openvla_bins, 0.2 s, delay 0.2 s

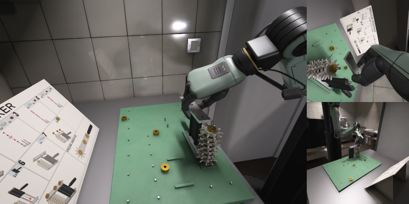R 125 13 441, -9 50 86, -99 8 -14, 15, tips 19 33 149, 20 80 150, 8 54 76, -14 51 67. Base. Camera 422, -4 -89 -46

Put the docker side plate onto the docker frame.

138 128 130 131 128 131 0 128 128 128 128 128 128 128 128 128 128 128 128 128 128 128
